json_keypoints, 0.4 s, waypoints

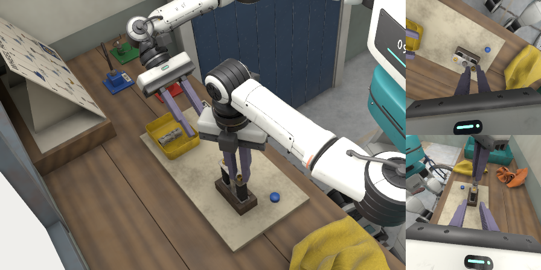R 555 -123 154, -25 75 -62, 95 33 0, 36. L 506 25 135, 0 0 -100, -80 60 0, 17. Camera 635 570 876, -8 -67 -73, -95 27 -14
{"right": {"points": [585.2, -212.4, 227.9, 528.1, -132.1, 153.9, 581.2, -113.8, 154.1]}, "left": {"points": [506.3, 25.0, 254.7, 491.2, 35.8, 134.7, 521.0, 13.7, 134.7]}}

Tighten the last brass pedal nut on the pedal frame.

{"right": {"points": [584.9, -211.3, 227.8, 527.8, -131.2, 153.6, 580.8, -112.8, 153.7]}, "left": {"points": [505.9, 24.8, 254.6, 487.9, 20.4, 134.6, 523.9, 29.0, 134.6]}}
